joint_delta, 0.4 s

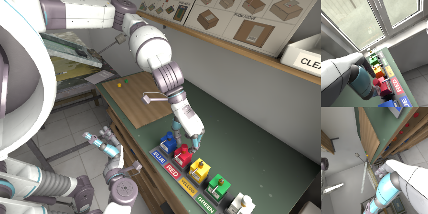R joints -6 44 -32 127 121 -39 37, 224 25 905, -29 82 50, 51 57 -64, 119, tips 21 -14 152, 30 130 154, 6 130 154. L joints 104 20 -105 118 54 -44 33, 470 -204 911, 2 -1 -100, -20 98 -2, 19, tips 22 -30 153, 23 -84 154, 9 -55 82. Torso joints 495. Base. Camera 171 -463 1395, 45 63 -63, 83 -56 3

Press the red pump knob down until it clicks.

R500500500500499500500500t500500500i500500500m500500500 L505509507512501498501499t500499500i500498500m500501509 B500500500
